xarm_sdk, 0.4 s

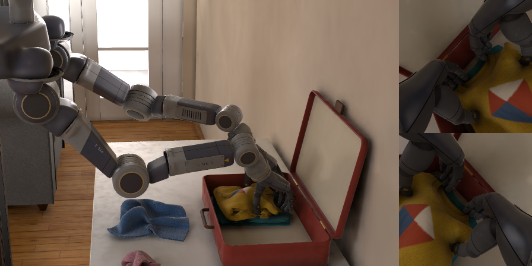R 687 -108 47, -3 8 -100, 94 34 0, 65, tips 15 6 124, 21 86 125, 4 86 125, -13 87 122, -28 89 109. L 688 -4 49, -4 -8 -100, -94 34 1, 65, tips 15 -7 125, 21 -86 125, 4 -87 125, -13 -87 122, -28 -89 109. Base. Camera 272 -1650 858, 13 93 -35, 99 -13 2
right.set_servo_cartesian([686.6, -107.5, 47.0, 180.0, -5.1, 110.1])
right.set_gripper_position(574)
right.move_thumb(14.9, 6.4, 124.4)
right.move_index(21.4, 86.3, 125.3)
right.move_middle(3.6, 86.0, 125.2)
right.move_ring(-12.6, 86.6, 121.5)
right.move_little(-27.7, 89.2, 109.1)
left.set_servo_cartesian([687.8, -3.8, 49.2, 179.7, -5.1, -109.8])
left.set_gripper_position(575)
left.move_thumb(14.8, -6.5, 124.6)
left.move_index(21.2, -86.4, 125.2)
left.move_middle(3.6, -86.5, 125.2)
left.move_ring(-12.8, -86.9, 121.6)
left.move_little(-27.8, -89.0, 109.2)
base.move(0.0, 0.0, 0.0)

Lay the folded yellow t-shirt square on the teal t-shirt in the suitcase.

right.set_servo_cartesian([686.8, -107.7, 53.0, 180.0, -5.1, 110.1])
right.set_gripper_position(558)
right.move_thumb(15.5, 8.6, 124.4)
right.move_index(21.3, 86.5, 125.3)
right.move_middle(3.6, 86.3, 125.2)
right.move_ring(-12.6, 86.8, 121.5)
right.move_little(-27.9, 88.5, 109.1)
left.set_servo_cartesian([688.1, -3.2, 54.1, 179.9, -5.1, -109.8])
left.set_gripper_position(543)
left.move_thumb(13.8, -10.4, 124.6)
left.move_index(21.2, -86.6, 125.2)
left.move_middle(3.7, -86.7, 125.2)
left.move_ring(-12.0, -86.9, 121.6)
base.move(-0.2, 0.0, 0.0)
